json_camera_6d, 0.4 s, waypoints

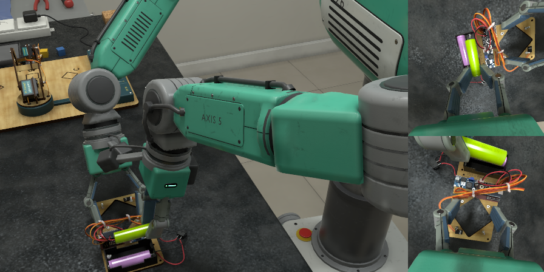R -145 137 823, 18 98 13, -94 20 -27, 65. L -82 139 747, -22 83 51, -34 -56 76, 18. Base. Camera 1371, 0 -81 -59
{"right": {"position": [-0.145, 0.137, 0.823], "rotation": [0.293, 0.071, -0.953, -0.940, 0.205, -0.274], "gripper": 0.065}, "left": {"position": [-0.082, 0.139, 0.747], "rotation": [-0.915, 0.008, -0.403, -0.339, -0.556, 0.758], "gripper": 0.018}, "base": [0.000, 0.000, 0.000]}

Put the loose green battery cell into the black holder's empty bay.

{"right": {"position": [-0.143, 0.148, 0.832], "rotation": [0.294, 0.078, -0.953, -0.939, 0.209, -0.272], "gripper": 0.063}, "left": {"position": [-0.088, 0.145, 0.748], "rotation": [-0.937, 0.153, -0.315, -0.346, -0.548, 0.761], "gripper": 0.000}, "base": [0.000, 0.000, 0.000]}
